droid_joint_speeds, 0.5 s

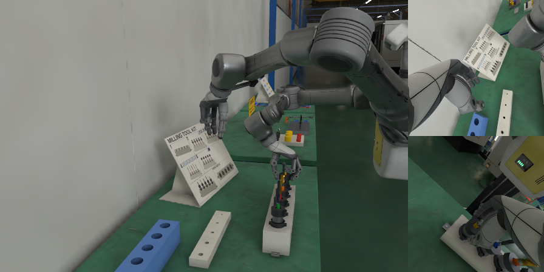R joints 82 30 -74 109 121 -95 -101, 434 -10 128, 0 1 -100, -96 -27 0, 38, tips 14 24 134, 26 78 135, 6 77 135, -11 44 71. L joints 127 82 -118 118 113 -39 7, 610 259 353, 0 0 -100, -73 68 0, 45, tips 14 -20 134, 26 -81 136, 7 -81 135, -11 -43 71. Torso joints 766. Base. Camera 239 1289 627, 36 -90 -25, -93 -37 -2

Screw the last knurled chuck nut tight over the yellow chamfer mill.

[-0.15, 0.43, 0.04, 0.28, -0.09, 0.93, 1.27, 0.83, 0.001, 0.010, -0.003, 0.000, -0.006, -0.002, 0.000, -0.007, -0.001, 0.000, 0.000, -0.009, 0.00, 0.00, 0.00, 0.00, 0.00, 0.00, 0.00, 0.57, 0.000, 0.000, 0.000, 0.000, 0.000, 0.000, 0.000, 0.000, 0.000, 0.000, 0.000, 0.000, 0.000, 0.000, 0.000, 0.000]
